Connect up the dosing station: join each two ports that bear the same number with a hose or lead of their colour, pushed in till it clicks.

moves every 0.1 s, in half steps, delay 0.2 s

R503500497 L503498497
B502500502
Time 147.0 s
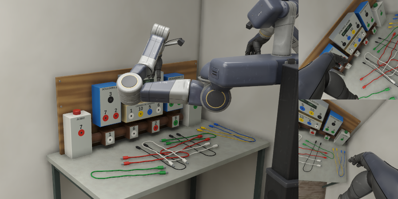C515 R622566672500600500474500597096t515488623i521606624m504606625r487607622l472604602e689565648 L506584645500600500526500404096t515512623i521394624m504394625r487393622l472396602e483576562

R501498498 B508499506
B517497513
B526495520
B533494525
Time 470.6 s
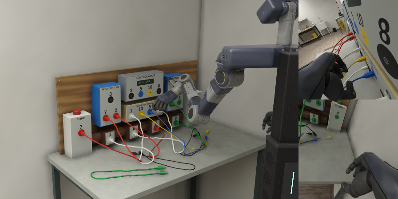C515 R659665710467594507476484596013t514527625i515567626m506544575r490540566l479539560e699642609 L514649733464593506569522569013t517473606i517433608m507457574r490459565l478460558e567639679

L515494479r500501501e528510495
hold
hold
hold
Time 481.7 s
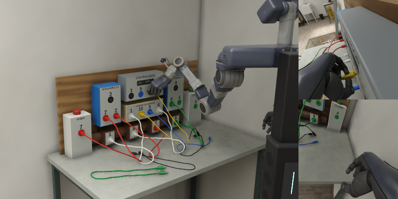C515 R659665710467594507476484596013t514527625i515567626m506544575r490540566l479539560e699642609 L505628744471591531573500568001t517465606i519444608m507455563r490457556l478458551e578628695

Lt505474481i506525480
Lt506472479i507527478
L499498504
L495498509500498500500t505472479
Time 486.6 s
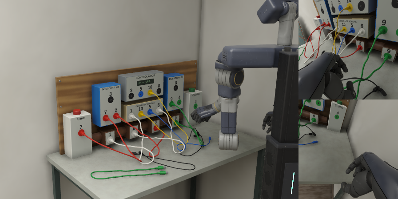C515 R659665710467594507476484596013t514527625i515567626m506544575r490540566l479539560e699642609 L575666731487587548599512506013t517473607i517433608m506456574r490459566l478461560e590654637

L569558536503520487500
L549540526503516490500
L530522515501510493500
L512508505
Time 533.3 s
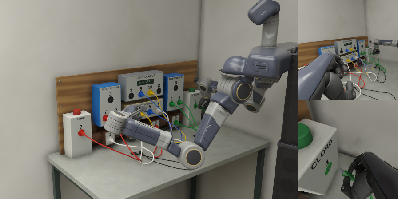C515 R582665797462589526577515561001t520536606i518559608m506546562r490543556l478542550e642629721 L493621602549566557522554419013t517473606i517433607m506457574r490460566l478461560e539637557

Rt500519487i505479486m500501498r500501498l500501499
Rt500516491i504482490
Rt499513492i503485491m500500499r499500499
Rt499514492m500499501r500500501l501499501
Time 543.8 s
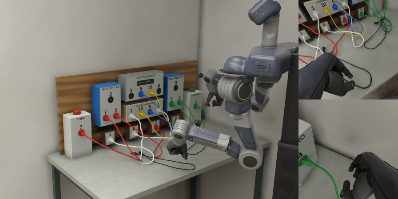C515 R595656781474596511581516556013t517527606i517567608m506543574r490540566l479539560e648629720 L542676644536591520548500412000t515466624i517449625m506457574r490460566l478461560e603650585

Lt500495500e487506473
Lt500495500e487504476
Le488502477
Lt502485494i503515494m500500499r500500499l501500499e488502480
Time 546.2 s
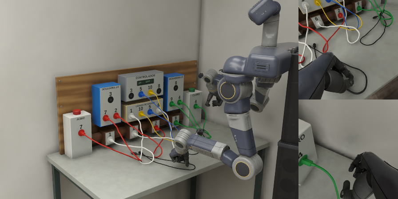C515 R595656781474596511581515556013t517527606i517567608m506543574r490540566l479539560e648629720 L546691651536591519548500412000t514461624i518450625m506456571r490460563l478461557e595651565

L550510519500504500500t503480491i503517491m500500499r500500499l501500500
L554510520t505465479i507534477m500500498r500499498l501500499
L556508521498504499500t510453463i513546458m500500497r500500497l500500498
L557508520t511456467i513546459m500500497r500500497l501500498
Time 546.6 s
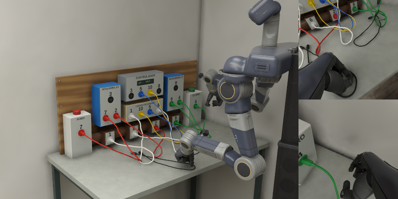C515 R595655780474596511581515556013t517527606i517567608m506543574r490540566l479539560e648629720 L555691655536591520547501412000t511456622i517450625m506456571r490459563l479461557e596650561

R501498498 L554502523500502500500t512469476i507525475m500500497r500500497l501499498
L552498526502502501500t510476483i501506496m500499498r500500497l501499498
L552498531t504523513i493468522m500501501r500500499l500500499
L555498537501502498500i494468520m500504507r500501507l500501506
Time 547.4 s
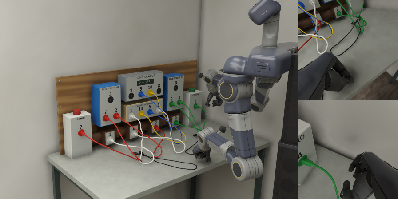C515 R595655781474596511581515556013t517527606i517567608m506543574r490540566l479539560e648629720 L578691669537591518543501410000t509449620i519460621m506456574r490460566l479461560e591651561

L558506539498504499500t504510503
L557506538500504500500
L558506539500504500500t504509503
L557506541t503510503i500492503
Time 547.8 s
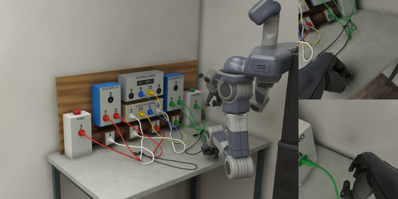C515 R595656781474596511581515556013t517527606i517567608m506543574r490540566l479539560e648629720 L590691678537591517541501409000t509451619i519455623m506456574r490460566l479461560e585653567

L556506540498502499500
L556506540498504499500t503510503i501493502
L556508540t504500499i503509497m500500499r500499499
L557508538500504500500t506478487i507531481m500500497r500500497l500500498
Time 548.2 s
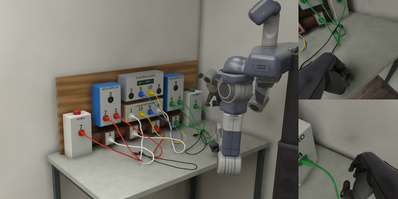C515 R595655781474596511581515556013t517527606i517567608m506543574r490540566l479539560e648629720 L602691688537591516539500408000t510457621i519448626m506456574r490460566l479461560e577653578

L557506538500504500500t508463473i508544463
L554504541500504500500t509465474i509538465m500500497r500500497l501500497
L553498543501504498500t507482487i506513488m500500497r500500497l501499497
L554496541t504494497i501492509m500500498r500500497
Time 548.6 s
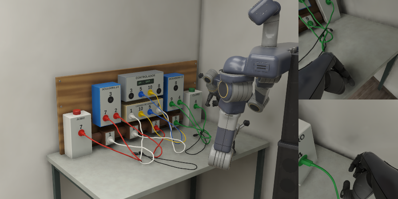C515 R595656781474596511581516556013t517527606i517567608m506543574r490540566l479539560e648629720 L614693697537592515536500407000t511441610i524482604m506454570r490460563l479461557e573652592

L553498540500502500500t503501501i499487513m500499498r500500497l500500498
L553498540500504500500t502508505i500482514r500500497l500500498
L554498541501504498500t501515507i501481512m500500497l500500498
L551498539501504498500t500521509i502477512m500500497r500499497l500499498
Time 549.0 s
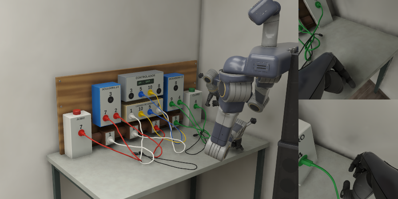C515 R595655781474596511581515556013t517527606i517567608m506543574r490540566l479539560e648629720 L626692706538592514534500406000t511442611i520473613m506452569r491460560l479460554e574648607

L541498529t500520508i503482508m500500497l500499498
L527498518t500512505i500491504m500502499r499499499
L512502505t502487494i503518490m501503500r499499501l500500501
Lt506467479i507538470l500500501
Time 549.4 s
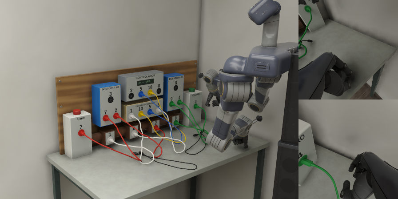C515 R595656781474596511581515556013t517527606i517567608m506543574r490540566l479539560e648629720 L635692714539591513532500405000t511459619i522449626m506453566r490459557l479459552e577643617

Lt509460472i512541461m500501499r500498500
Lt511468478i510527473m500500498r500499499l500499499
Lt508484491i502503500r500499498
L500498497t507486493i500500504l500499498
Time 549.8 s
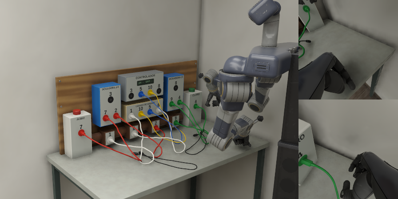C515 R595656781474596511581516556013t517527606i517567608m506543574r490540566l479539560e648629720 L635692714539591513532500405000t512437608i524483601m506453565r490458558l478459553e578643617

Lt508485491i501504498m500502500r500499499
Lt508484489i503509490m500502499
L498496496t505486491i503508492m500502500
L494486492t501500500i500492505m500503502r500502502l501502502
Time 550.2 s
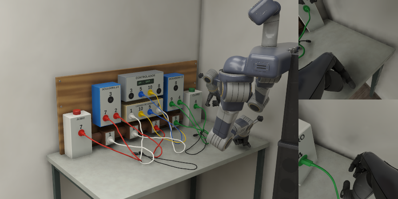C515 R595656781474596511581515556013t517527606i517567608m506543574r490540566l479539560e648629720 L635692714539591513532500405000t513437610i523479608m506452566r490457556l478458551e578643617

L483476486t501523510i496467517m500504506r500502506l501502506
L470464474t499533512i495459518m500502505
L454460461t500528511i496463516r500501504l500501504
L435464450500498500500t502518506m500501504r500500502
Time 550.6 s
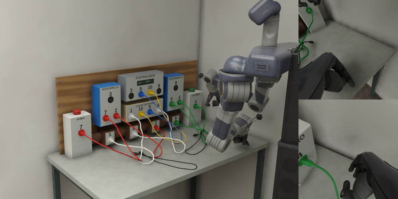C515 R595656781474596511581516556013t517527606i517567608m506543574r490540566l479539560e648629720 L631688711539591513532500405000t509451617i519460619m506455571r490459561l479460556e575645613

L419474441499496502500t503506502m500502503r500500502l500500502
L405486432499494502500t502501501i499499500r500500502
L398494429500492500500t502500501r500500502
L396496427500492500500r500500502l500500501
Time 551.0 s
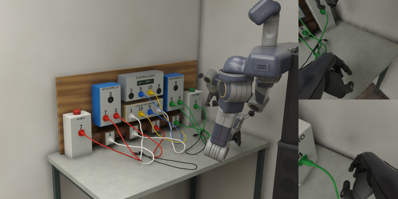C515 R595656781474596511581516556013t517527606i517567608m506543574r490540566l479539560e648629720 L614682699538591514535500406007t513469623i518437627m506456574r490459564l478460558e572651596

L398496426499494502500t501499500i499501499
L398496426499494502500t501499500
L395498426500492500500
L395498426500492500500
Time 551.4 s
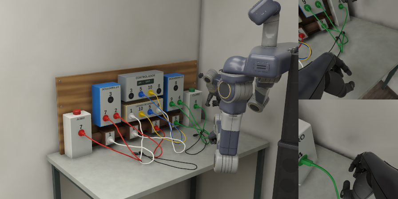C515 R595656781474596511581516556013t517527606i517567608m506543574r490540566l479539560e648629720 L591680683537591516540500408006t514468624i516439625m506456574r490459566l478460559e580653574

L396498427499494502500i499500500
L398498429499494502500
L401500428500494500500
L408506432500496500500
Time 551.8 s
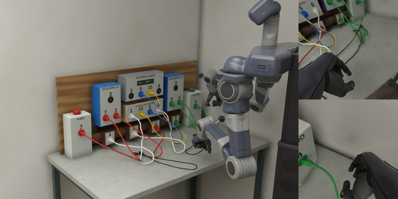C515 R595656781474596511581516556013t517527606i517567608m506543574r490540566l479539560e648629720 L569680668536591518545500411005t514468624i516439625m506456574r490459566l478460559e591652565

L419512438499496502500
L432518444499498502500
L448518456
L464512472
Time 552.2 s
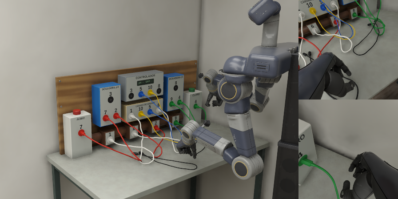C515 R595656781474596511581515556013t517527606i517567608m506543574r490540566l479539560e648629720 L551682655536591519548500412005t514468624i516439625m506456574r490459566l478460559e595651566

L479508482
Lt501499500
hold
hold
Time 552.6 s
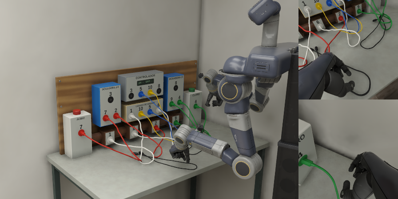C515 R595656781474596511581515556013t517527606i517567608m506543574r490540566l479539560e648629720 L545684651536591519548500412005t514468624i516439625m506456574r490459566l478460559e595651567

hold
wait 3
L503508500
L504518501
L506528502
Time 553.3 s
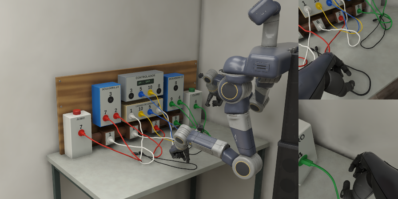C515 R595656781474596511581515556013t517527606i517567608m506543574r490540566l479539560e648629720 L545684651536591519548500412004t515467624i516439625m506456574r490459566l478460559e595651567

L512534505
L522528508
L531516513
L541510517500502500500i500502499
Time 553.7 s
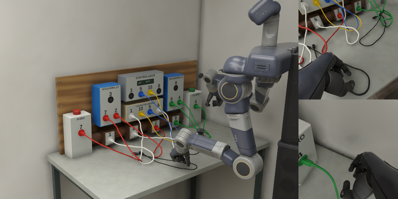C515 R595656781474596511581515556013t517527606i517567608m506543574r490540566l479539560e648629720 L547691652536591519548500412004t515467624i516439625m506456574r490459566l478460559e596651566

L550510519500504500500t501492498i502510497m500500498r500500499l501500499
L553510519t502485495i503518494m500500497r500500497l501500497
L553508519498504499500t502479491i504523490m500500497
L551506520t501485494i503516493m500500497r500500497
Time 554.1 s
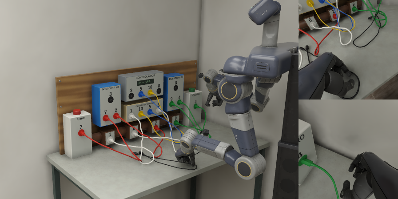C515 R595656781474596511581515556013t517527606i517567608m506543574r490540566l479539560e648629720 L555691656535592519547500412000t516460622i517445623m506456573r490459565l479460559e598650563

L554504523t501491497i502510496m500500497r500500497l501499498
L558504528501504498500t501496499i501506498m500500497l501499498
L558506534t500499500i500503499m500500497r500500497l500500498
L558506539500502500500t500501501i500502500m500500497l500500498
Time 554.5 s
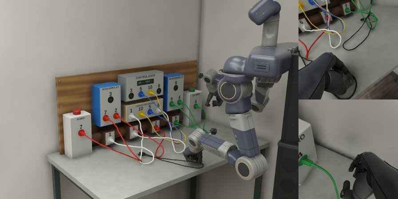C515 R595656781474596511581515556013t517527606i517567608m506543574r490540566l479539560e648629720 L566692661536591518545500411000t516457621i517448623m506456570r490459561l479460555e597650561

L560506541500502500500t500502501i500500501m500500497r500499497l500500498
L560506541498504499500t500503502i500499501r499499499l500499499
L560508541498504499500m501500500l500500501
L560508541m500500502r500500502
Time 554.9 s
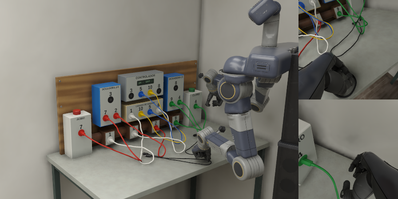C515 R595655781474596511581515556013t517527606i517567608m506543574r490540566l479539560e648629720 L577691670536591518543501410000t516459622i517447624m506456566r490459558l479460553e592651564

L563508540500502500500i499499500m500500503r500500503l500501502
L561508539500504500500t499503501m499501503r500500503l501501502
L561508539i500499500m500501503r500500503l501501502
L560508541498504499500l501500502
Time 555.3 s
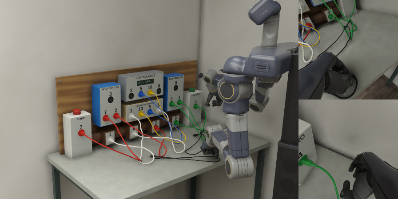C515 R595655781474596511581515556013t517527606i517567608m506543574r490540566l479539560e648629720 L590691680537591517541501409000t516459623i516446625m507456568r490459560l478460554e584653570

L560508541t500504501m500500502l500500502
L559508542500504500500r500500501
L560508541500504500500
L560508541m500500501
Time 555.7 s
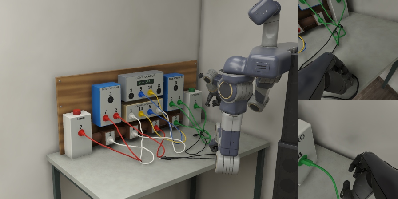C515 R595655781474596511581515556013t517527606i517567608m506543574r490540566l479539560e648629720 L602691689537591516539500408000t515460623i517445625m506457571r490459563l479460557e575653582

L560508541500504500500i500499501r500501501
L557508541500504500500
L557508541500504500500e489478575
L557508541
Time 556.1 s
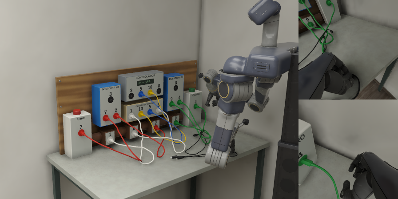C515 R595655781474596511581515556013t517527606i517567608m506543574r490540566l479539560e648629720 L614691699538591515536500407000t516460623i517446625m506457572r490460564l479461557e570650597

L557508541500502500500
L558508539498504499500l500500501
L557508538
L546508532500502500500
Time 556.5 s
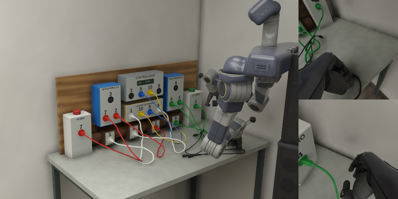C515 R595655781474596511581515556013t517527606i517567608m506543574r490540566l479539560e648629720 L625691708538591514534500406000t516461623i517446625m506457572r490460564l479461558e571645612

L534508521500502500500
L518508510
hold
hold
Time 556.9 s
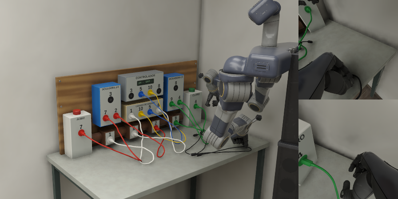C515 R595656781474596511581515556013t517527606i517567608m506543574r490540566l479539560e648629720 L634691715539591513532500405000t516461623i517446625m506457572r490460564l478461558e575641620

hold
L498500493
L492492491
L479476487
L463464482500498500500t499505501i499495500m500500502r500500502l501500501
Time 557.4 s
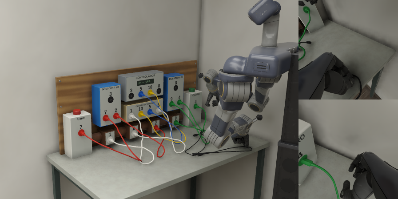C515 R595656781474596511581516556013t517527606i517567608m506543574r490540566l479539560e648629720 L634691714539591513532500405000t516462623i517445625m506457572r490460564l478461558e575641619

L439464476500494500500i499495500
L417470471500492500500
L400476470500490500500
L391482467500490500500
